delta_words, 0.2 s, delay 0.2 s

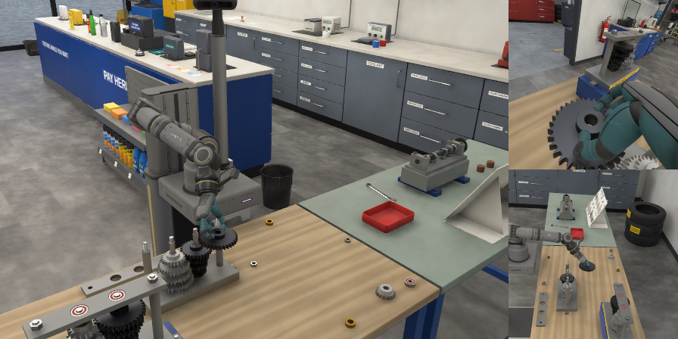R -94 687 1095, 44 85 -29, -54 -1 -84, 19, tips 14 17 92, 14 59 92, 6 38 53. Base. Camera 1733, 0 41 91, 100 0 0

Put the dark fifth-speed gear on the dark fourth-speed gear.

R up 1 near 1 tipaway 0 close 15t502522489i504479488m500500500 B464500500
